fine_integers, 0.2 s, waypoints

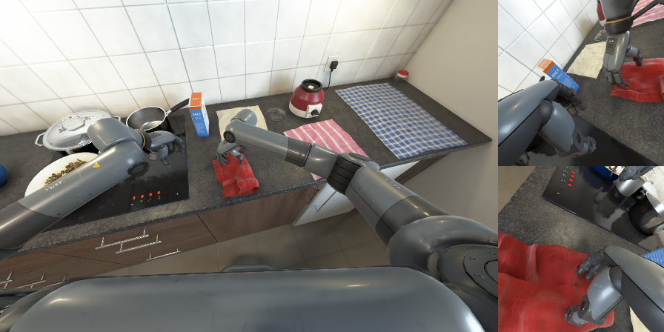R 563 57 925, -4 -23 -97, 16 96 -23, 61, tips 17 8 124, 27 85 125, 6 85 124, -16 85 121. L 503 252 1046, 1 0 -100, -94 33 -1, 50, tips 16 -14 124, 27 -80 125, 6 -81 125, -16 -80 121. Base. Head -2 55. Camera 121 -2 1520, 57 -2 -82, -3 -100 0
56333,5676,92532,-2624,-30885,3650,6057,1684,802,12357,2700,8468,12511,560,8550,12434,-1604,8540,12095,50268,25162,104597,-18108,25575,-89,4996,1637,-1386,12385,2657,-8012,12508,560,-8051,12502,-1557,-8026,12123,0,0,0,-334,9612

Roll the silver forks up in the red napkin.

56257,5582,92235,-2581,-30834,3793,6173,1675,789,12348,2699,8673,12431,560,8563,12444,-1651,8565,12097,50314,25166,104575,-18110,25578,-86,5016,1642,-1361,12384,2612,-8037,12508,560,-8058,12497,-1516,-7978,12126,-7,0,-2,-327,9611
